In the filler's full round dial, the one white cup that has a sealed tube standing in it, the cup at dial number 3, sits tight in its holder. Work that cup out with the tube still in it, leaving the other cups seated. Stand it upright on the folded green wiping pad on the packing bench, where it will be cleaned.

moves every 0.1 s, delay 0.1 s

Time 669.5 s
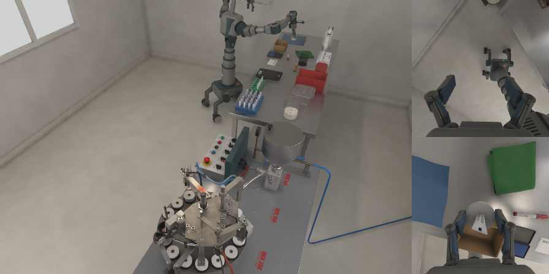C541 R729794972525597498488501401059e661752915 L628773999501600500537500407096e558742999

R533500463499503499500
R533502463499504499500
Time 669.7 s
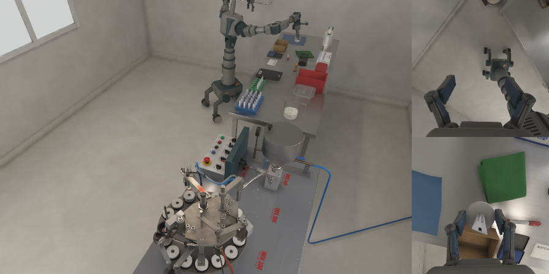C541 R736795963525597497485501401059e661752915 L628773999501600500537500407096e558742999

R533507464500505499500
R529518469
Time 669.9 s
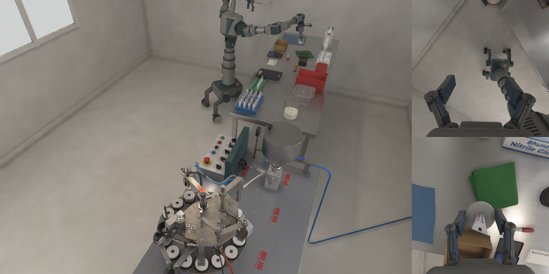C541 R744796955524597496482500402059e662753915 L628773999501600500537500407096e558742999

R523529475
R514530484
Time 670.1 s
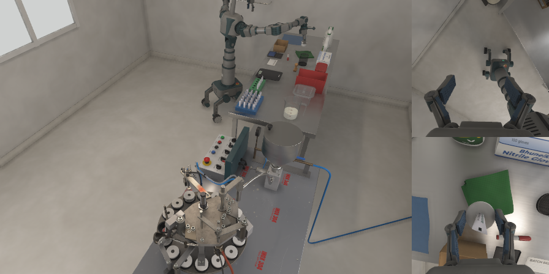C541 R750802948524597496481500402059e663755917 L628773999501600500537500407096e558742999

R507525493
R503517499
